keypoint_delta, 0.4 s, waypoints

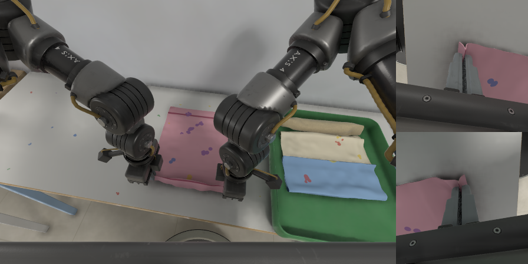R 90 535 181, 0 100 0, -17 0 -99, 2. L -138 535 219, 0 100 0, 17 0 99, 2. Base. Head 0 55. Camera 567, 0 82 57, 100 0 0

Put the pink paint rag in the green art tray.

R499501496503500517497501484 L499501497503500515498500483 B500500500
